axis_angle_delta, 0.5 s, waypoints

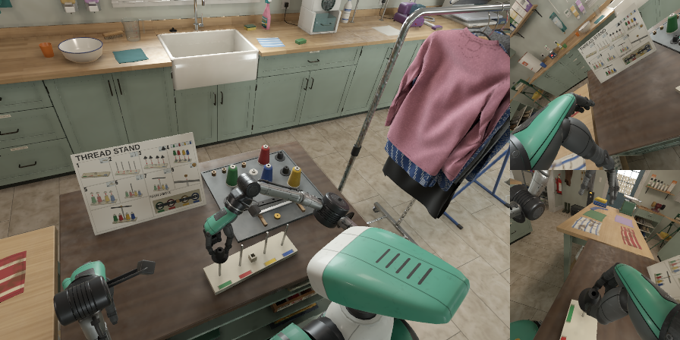R 448 197 166, -35 11 -93, 26 96 2, 12, tips 15 28 124, 15 65 126, 6 45 63, -10 43 56, -22 42 51. L 416 503 294, 0 0 -100, -100 0 0, 96, tips 15 12 123, 21 -106 124, 4 -106 125, -13 -107 122, -28 -104 102. Base. Camera 16 449 975, 57 -46 -68, -57 -82 8

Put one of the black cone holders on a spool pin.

right position: 0.2 -0.1 -6.9; gripper: 0.0; thumb: 0.1 1.3 -0.3; index: 0.2 -1.3 -0.4; middle: 0.0 0.0 0.1; ring: 0.0 0.0 0.0; little: 0.0 0.0 0.0
left position: 0.0 0.0 0.0
base: 0.0 0.0 0.0
